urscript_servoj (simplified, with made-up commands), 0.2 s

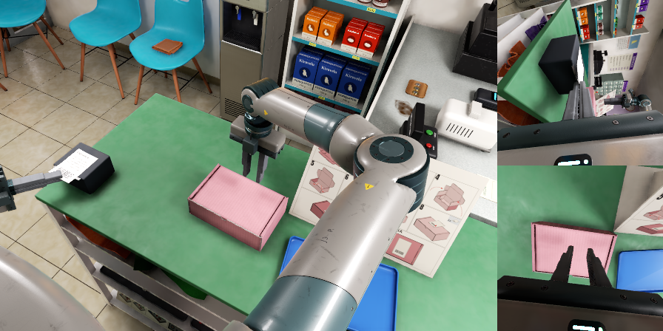R joints 95 14 -106 82 -83 75 69, 655 -22 154, 0 1 -100, -4 -100 -1, 30. L joints 56 91 -126 107 -116 -55 85, 418 480 81, 85 -49 -17, 15 -8 99, 0. Torso joints 839. Base. Camera 83 -266 888, 60 27 -75, 47 -88 6
right: servoj([1.6597, 0.2456, -1.8551, 1.4369, -1.4457, 1.3162, 1.2067])
right: rq_move(195)
left: servoj([0.9856, 1.5839, -2.1929, 1.8631, -2.0159, -0.9523, 1.4884])
left: rq_move(255)
set_torso([0.839])
set_base([0.000, 0.000, 0.0000])

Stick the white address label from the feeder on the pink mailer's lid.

right: servoj([1.6615, 0.2475, -1.8549, 1.4420, -1.4460, 1.3162, 1.2097])
left: servoj([1.0049, 1.6665, -2.1469, 1.9348, -2.0647, -0.8637, 1.5273])
set_base([0.000, 0.000, -0.0003])
